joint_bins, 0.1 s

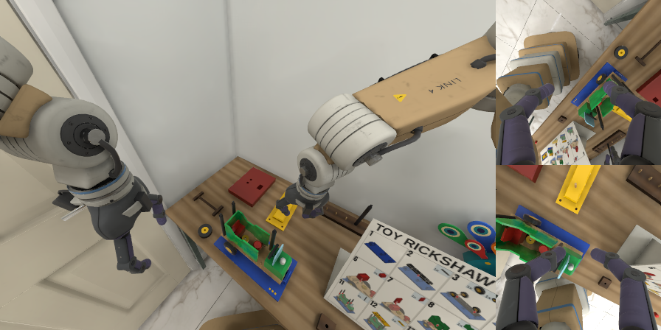R joints 121 18 -112 128 -70 5 -56, 342 -177 1008, 21 -7 -98, -30 -95 0, 33, tips 0 -25 146, 0 24 146. L joints 131 22 -97 130 -71 33 16, 270 152 1096, 0 -1 -100, 100 -8 1, 65, tips 0 42 146, 0 -40 147. Torso joints 536. Base. Head -7 41. Camera 103 -10 1413, 75 -9 -66, -12 -99 0

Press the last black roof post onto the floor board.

134 140 118 126 129 132 132 66 128 128 128 128 128 128 128 128 128 128 128 128 128 133 128 128 128 128 128 128 128 128 128 128 128 128
